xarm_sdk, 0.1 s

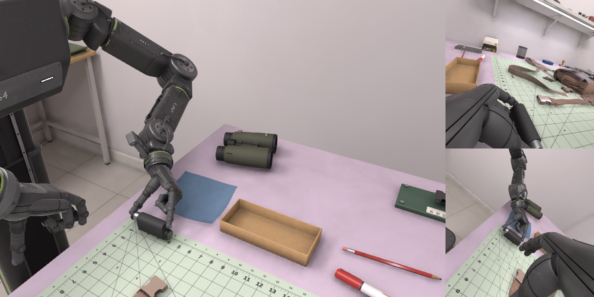R 470 -239 163, 0 0 -100, 9 100 0, 81, tips 13 -11 103, 20 89 104, 5 90 105, -9 33 56, -18 33 50. L 473 -29 39, 4 -84 -55, -100 -2 -4, 56, tips 12 7 104, 13 -86 105, 5 -38 52, -9 -36 47, -18 -35 43. Base. Camera 891 -463 560, -42 74 -52, 87 50 0
right.set_servo_cartesian([469.7, -238.7, 162.7, 179.9, 0.0, 174.8])
right.set_gripper_position(850)
right.move_thumb(12.7, -10.6, 103.2)
right.move_index(19.9, 88.9, 104.3)
right.move_middle(5.3, 89.6, 105.3)
right.move_ring(-8.6, 33.3, 55.8)
right.move_little(-17.9, 32.6, 50.2)
left.set_servo_cartesian([473.0, -28.7, 38.6, -175.9, -56.9, -92.5])
left.set_gripper_position(595)
left.move_thumb(12.4, 7.4, 104.2)
left.move_index(12.6, -85.6, 104.9)
left.move_middle(5.4, -37.6, 52.5)
left.move_ring(-8.9, -35.7, 47.0)
left.move_little(-18.3, -34.7, 42.9)
base.move(0.0, 0.0, 0.0)

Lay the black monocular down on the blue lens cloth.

right.set_servo_cartesian([469.6, -238.8, 162.7, 179.9, 0.1, 174.8])
right.move_thumb(12.5, -10.3, 103.3)
right.move_ring(-8.6, 33.4, 56.1)
right.move_little(-17.3, 32.6, 50.6)
left.set_servo_cartesian([473.5, -28.5, 36.0, -175.9, -56.8, -92.4])
left.set_gripper_position(437)
left.move_thumb(13.3, -10.9, 107.3)
left.move_index(13.0, -69.0, 107.8)
left.move_middle(5.4, -37.7, 52.4)
left.move_ring(-9.1, -35.9, 46.6)
left.move_little(-17.7, -33.9, 43.6)
base.move(0.0, -0.2, 0.0)
